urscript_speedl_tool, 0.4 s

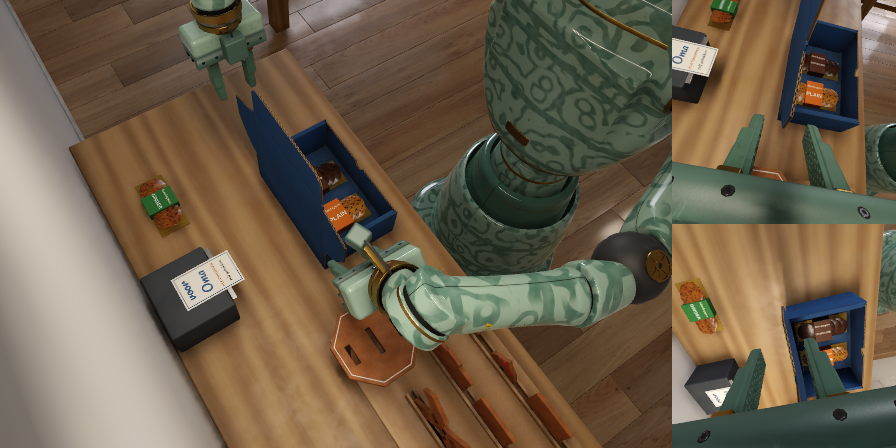R -134 716 602, 7 99 -11, 84 0 55, 40. L 46 756 323, -36 73 58, 85 0 53, 40. Base. Camera 1793, 3 89 45, 100 -3 0

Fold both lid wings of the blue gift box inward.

speedl(in_tool([-0.003, 0.005, 0.048, 0.01, -0.02, 0.00]), a=5) # right
rq_move(176) # right
speedl(in_tool([-0.002, 0.006, 0.050, 0.00, 0.00, 0.00]), a=5) # left
rq_move(174) # left
set_base([0.000, 0.000, 0.000])
